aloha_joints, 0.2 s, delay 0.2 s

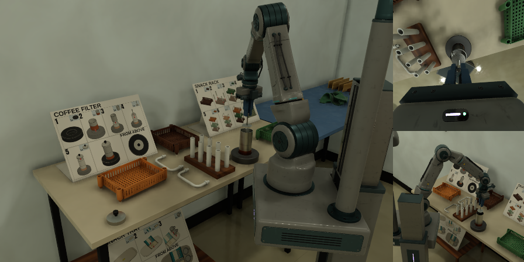R joints 53 22 -24 109 11 51 -28, 197 -439 1005, 0 1 -100, -81 -58 0, 11. Torso joints 532. Base. Camera 239 986 1494, 12 -92 -38, -99 -14 1
[0.929, 0.388, -0.418, 1.908, 0.198, 0.893, -0.493, 0.10, 0.532, 0.000, 0.000, 0.000]

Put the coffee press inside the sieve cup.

[0.933, 0.398, -0.414, 1.918, 0.205, 0.876, -0.499, 0.00, 0.532, 0.000, 0.000, 0.000]
